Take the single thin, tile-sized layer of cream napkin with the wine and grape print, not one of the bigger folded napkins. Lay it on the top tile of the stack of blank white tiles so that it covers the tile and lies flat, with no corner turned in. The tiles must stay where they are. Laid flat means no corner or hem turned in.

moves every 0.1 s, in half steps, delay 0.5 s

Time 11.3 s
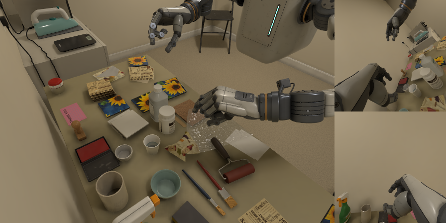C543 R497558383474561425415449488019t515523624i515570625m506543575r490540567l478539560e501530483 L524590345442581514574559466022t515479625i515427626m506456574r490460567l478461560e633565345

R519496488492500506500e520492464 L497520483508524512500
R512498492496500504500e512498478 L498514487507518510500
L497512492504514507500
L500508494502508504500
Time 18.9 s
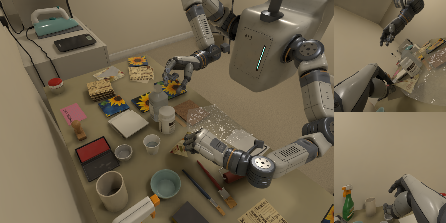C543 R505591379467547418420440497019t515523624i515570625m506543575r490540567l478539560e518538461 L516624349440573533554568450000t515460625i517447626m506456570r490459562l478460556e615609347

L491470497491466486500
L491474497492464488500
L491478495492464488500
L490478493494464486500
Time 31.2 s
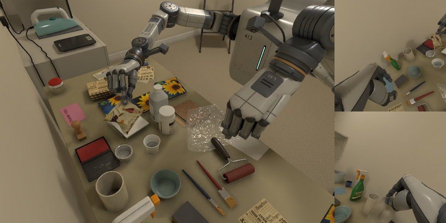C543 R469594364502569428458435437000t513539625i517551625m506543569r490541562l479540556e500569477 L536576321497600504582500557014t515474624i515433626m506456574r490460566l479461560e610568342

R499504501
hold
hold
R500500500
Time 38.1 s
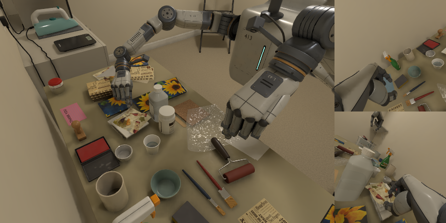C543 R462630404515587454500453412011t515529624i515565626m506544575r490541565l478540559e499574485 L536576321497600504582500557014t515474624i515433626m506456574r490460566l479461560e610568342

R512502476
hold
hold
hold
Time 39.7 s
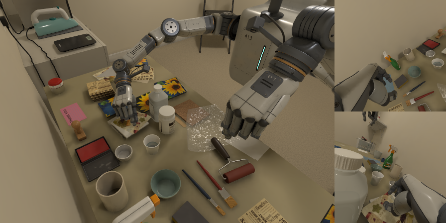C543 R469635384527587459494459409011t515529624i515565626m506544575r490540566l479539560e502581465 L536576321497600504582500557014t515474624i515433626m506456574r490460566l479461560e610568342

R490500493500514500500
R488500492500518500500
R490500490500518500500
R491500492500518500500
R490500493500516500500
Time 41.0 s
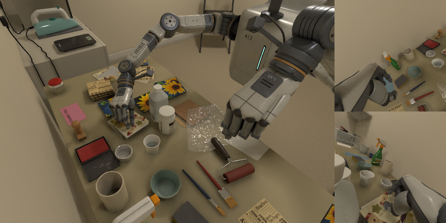C543 R465636380517587454473459413011t515529624i515565626m506544575r490540566l479539560e501577469 L536576321497600504582500557014t515474624i515433626m506456574r490460566l479461560e610568342

R500468500
R500460500
R500472500
hold
hold
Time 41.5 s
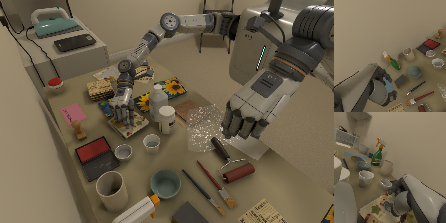C543 R465635380517587454474459413011t515529624i515565626m506544575r490540566l479539560e501576468 L536576321497600504582500557014t515474624i515433626m506456574r490460566l479461560e610568342

hold
R512502511500492500500
R523504522499484499500
R531506529499478499500
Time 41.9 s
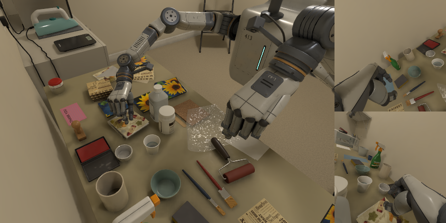C543 R465628380517587454474459413011t515529624i515565626m506544575r490540566l479539560e501572469 L536576321497600504582500557014t515474624i515433626m506456574r490460566l479461560e610568342

R534512531500478500500
R526520525500484500500
R515522514500490500500
R506522505
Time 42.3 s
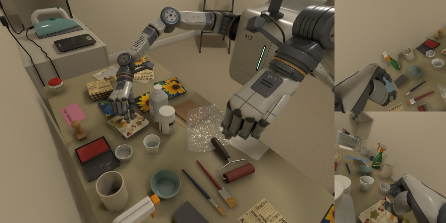C543 R467629381519587455477459412011t515529624i515565626m506544575r490540566l479539560e501572470 L536576321497600504582500557014t515474624i515433626m506456574r490460566l479461560e610568342

R501516501
R500514500
R500512500
R499506499
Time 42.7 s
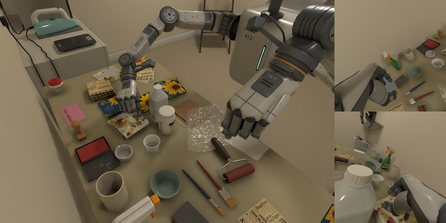C543 R473632387525587457489459410011t515529624i515565626m506544575r490540566l479539560e500572475 L536576321497600504582500557014t515474624i515433626m506456574r490460566l479461560e610568342

R499500499
R500490500
R500480503
R490468510
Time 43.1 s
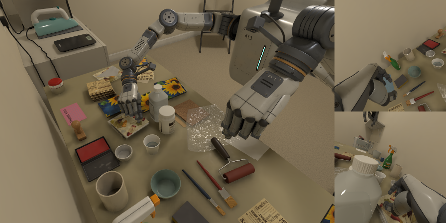C543 R473635387525587458490459409011t515529624i515565626m506544575r490540566l479539560e500575474 L536576321497600504582500557014t515474624i515433626m506456574r490460566l479461560e610568342

R481464521501504501500
R473472532502506504500
R468488541500506506500
R462498544499506504500
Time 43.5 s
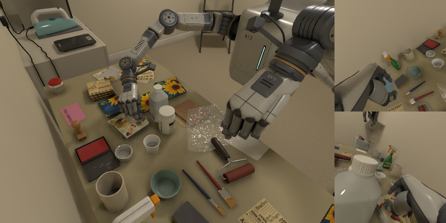C543 R473634387525587458490459409011t515529624i515565626m506544575r490540566l479539560e500575474 L536576321497600504582500557014t515474624i515433626m506456574r490460566l479461560e610568342

R462504541500506503500
R477518525501504501500
R490530510501502501500
R499528501
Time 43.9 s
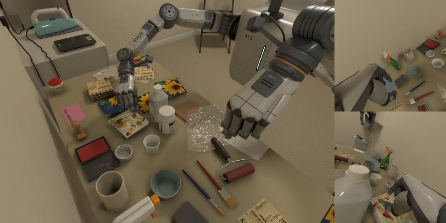C543 R469628393522588458488459409011t515529624i515565626m506544575r490540566l479539560e500570478 L536576321497600504582500557014t515474624i515433626m506456574r490460566l479461560e610568342

R500518500
R501516499
R501516499
R500510500
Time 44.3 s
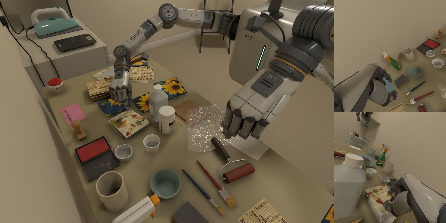C543 R462631400519588457486459410011t515529624i515565626m506544575r490540566l479539560e499572482 L536576321497600504582500557014t515474624i515433626m506456574r490460566l479461560e610568342

R500500500
R500488500
R500474500
R500456500e503466503
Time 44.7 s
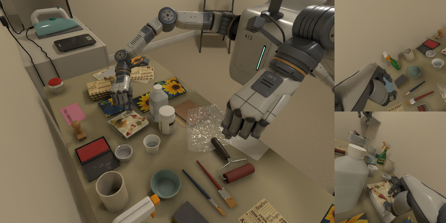C543 R462635400519588457486459410011t515529624i515565626m506544575r490540566l479539560e499575481 L536576321497600504582500557014t515474624i515433626m506456574r490460566l479461560e610568342

R500448500
R500464500
hold
hold
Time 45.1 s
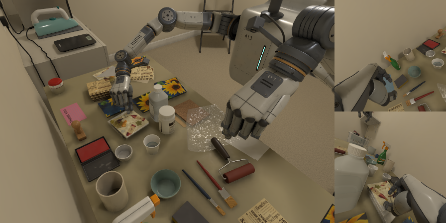C543 R462634400519588457486459410010t515529624i515565626m506544575r490540566l479539560e499575481 L536576321497600504582500557014t515474624i515433626m506456574r490460566l479461560e610568342

hold
R497476503
R495452509
R489434515
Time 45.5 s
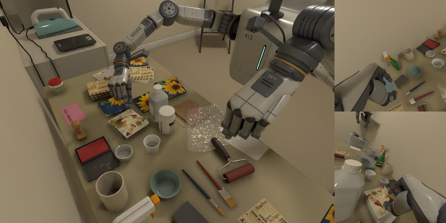C543 R462626400519588457486459410010t515529624i515565626m506544575r490540566l479539560e500568482 L536576321497600504582500557014t515474624i515433626m506456574r490460566l479461560e610568342

R482424519
R474420525499500501500
R469426531
R471440528
R475452521
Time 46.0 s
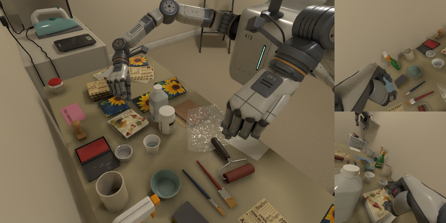C543 R461621400519588457486459410010t515529624i515565626m506544575r490540566l479539560e500566483 L536576321497600504582500557014t515474624i515433626m506456574r490460566l479461560e610568342

R488476510
R496494504
hold
hold
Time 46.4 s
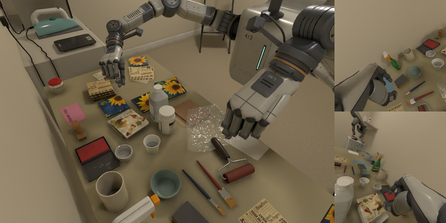C543 R456604406518588457486459410010t515529624i515565626m506544575r490540566l479539560e502560484 L536576321497600504582500557014t515474624i515433626m506456574r490460566l479461560e610568342

hold
hold
hold
hold
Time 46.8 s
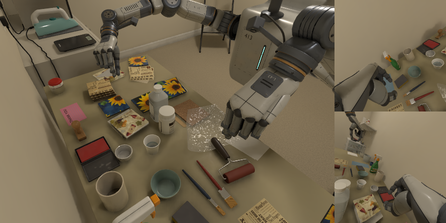C543 R453598409518588457486459410010t515529624i515565626m506544575r490540566l479539560e502559483 L536576321497600504582500557014t515474624i515433626m506456574r490460566l479461560e610568342

hold
hold
hold
hold
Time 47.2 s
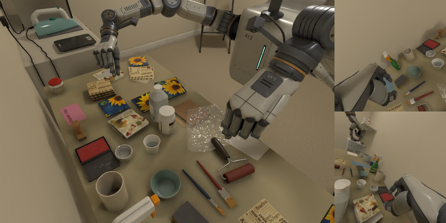C543 R453598409518588457486459410010t515529624i515565626m506544575r490540566l479539560e502559483 L536576321497600504582500557014t515474624i515433626m506456574r490460566l479461560e610568342

hold
hold
hold
hold
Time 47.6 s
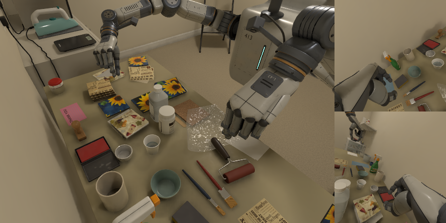C543 R453598409518588457486459410010t515529624i515565626m506544575r490540566l479539560e502559483 L536576321497600504582500557014t515474624i515433626m506456574r490460566l479461560e610568342

done
